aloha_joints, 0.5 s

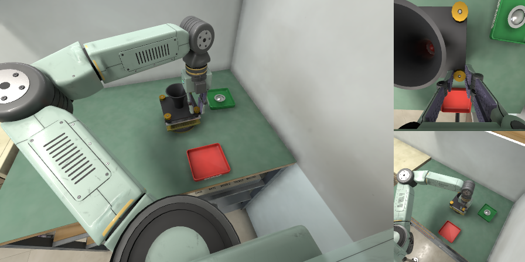R joints -42 109 81 112 69 91 -74, 644 -132 117, 0 0 -100, 4 -100 0, 24. Torso joints 604. Base. Head -15 52. Camera 229 -20 526, 60 -16 -79, -26 -96 0
[-0.730, 1.907, 1.415, 1.953, 1.198, 1.586, -1.294, 0.20, 0.604, 0.000, 0.000, 0.000, -0.266, 0.905]

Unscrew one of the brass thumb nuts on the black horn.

[-0.738, 1.932, 1.429, 1.957, 1.181, 1.558, -2.397, 0.13, 0.604, 0.000, 0.000, 0.000, -0.266, 0.905]
